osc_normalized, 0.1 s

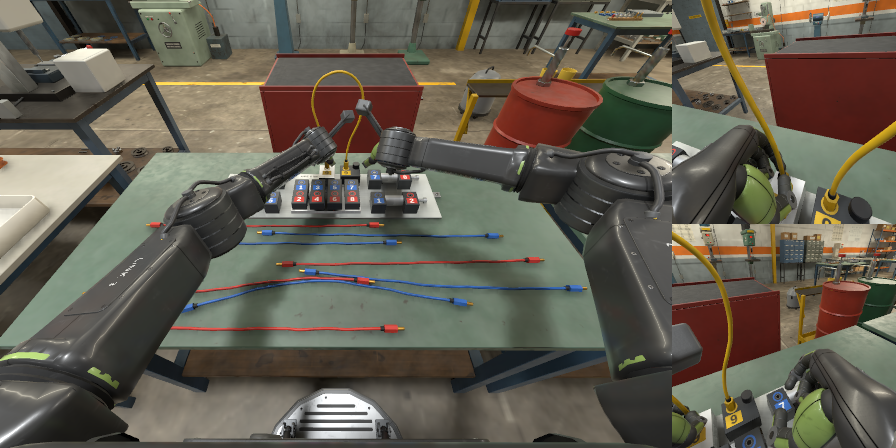R 677 -101 136, 47 38 -80, 70 -71 7, 13, tips 17 27 106, 17 67 107, 6 43 74, -10 40 66, -22 39 59. L 759 26 72, 38 -35 -86, -76 -64 -7, 0, tips 18 -37 104, 19 -58 107, 6 -43 74, -10 -40 66, -21 -39 59. Base. Head 0 49. Camera 101 -1 527, 66 0 -75, 0 -100 0

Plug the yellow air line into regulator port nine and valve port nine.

[-0.002, -0.001, 0.001, 0.000, 0.000, 0.000, 0.73, 0.000, 0.000, 0.000, 0.000, 0.000, 0.000, 0.000, 0.000, 0.000, 0.000, 0.000, 0.000, 0.000, 0.000, 0.000, -0.002, 0.002, -0.027, 0.006, 0.001, 0.005, 1.00, 0.004, -0.014, -0.007, 0.003, 0.013, -0.007, 0.000, 0.000, 0.000, 0.000, 0.000, -0.009, 0.000, 0.000, 0.000, 0.000, 0.000, 0.000, 0.000, 0.000]
